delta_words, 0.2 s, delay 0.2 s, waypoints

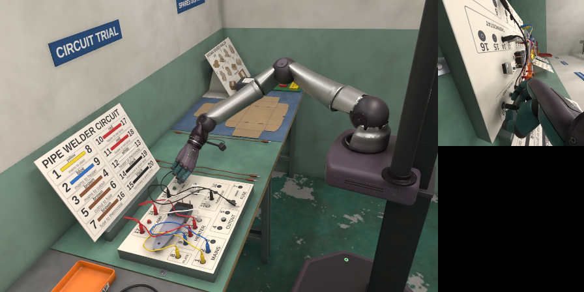R -204 755 1078, -61 79 0, -1 -1 -100, 12, tips 17 28 107, 18 66 107, 6 43 75, -10 40 69, -21 39 59. Base. Camera 1591, -3 50 87, 100 7 0

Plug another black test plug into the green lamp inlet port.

R left 1 up 9 near 1 tipnear 2 cw 5 tipright 19 open 1t500500500i500500500m500500499r500500499l501501499 B500501500
